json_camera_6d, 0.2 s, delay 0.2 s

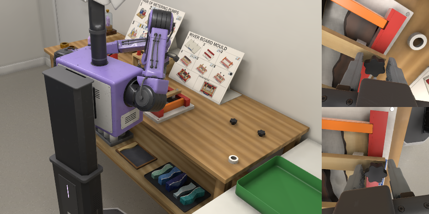R -55 -48 1772, -4 86 51, -57 40 -72, 44. L -3 -162 1968, -4 86 51, 55 -41 73, 44. Base. Camera 958, 4 -86 -51
{"right": {"position": [-0.055, -0.048, 1.772], "rotation": [0.822, 0.319, -0.472, -0.568, 0.403, -0.717], "gripper": 0.044}, "left": {"position": [-0.003, -0.162, 1.968], "rotation": [-0.834, -0.310, 0.457, 0.551, -0.407, 0.729], "gripper": 0.044}, "base": [0.000, 0.000, 0.000]}

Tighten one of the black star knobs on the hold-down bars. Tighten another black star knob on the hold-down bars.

{"right": {"position": [-0.055, -0.047, 1.772], "rotation": [0.975, 0.143, -0.171, -0.219, 0.494, -0.842], "gripper": 0.044}, "left": {"position": [-0.003, -0.162, 1.968], "rotation": [-0.982, -0.127, 0.141, 0.186, -0.494, 0.849], "gripper": 0.044}, "base": [0.000, 0.000, 0.000]}
